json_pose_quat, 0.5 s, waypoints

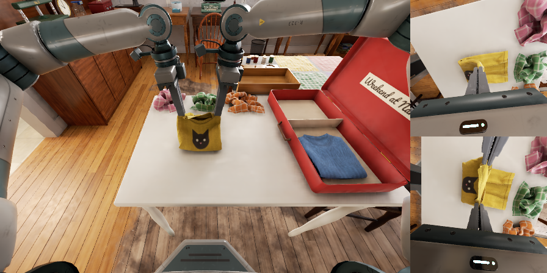R 567 -46 128, -5 12 -99, 100 4 -5, 3. L 566 85 128, -5 -13 -99, 100 -4 -5, 2. Base. Head 0 48. Camera 134 0 477, 67 0 -75, 0 -100 0
{"right": {"position": [0.567, -0.046, 0.128], "rotation": [0.060, -0.694, -0.717, -0.024], "gripper": 0.003}, "left": {"position": [0.566, 0.085, 0.128], "rotation": [0.027, 0.717, 0.694, -0.064], "gripper": 0.002}, "base": [0.000, 0.000, 0.000], "head": [-0.001, 0.838]}

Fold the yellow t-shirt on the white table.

{"right": {"position": [0.605, -0.047, 0.106], "rotation": [0.104, -0.712, -0.694, 0.024]}, "left": {"position": [0.604, 0.084, 0.106], "rotation": [-0.020, 0.694, 0.712, -0.103], "gripper": 0.001}}
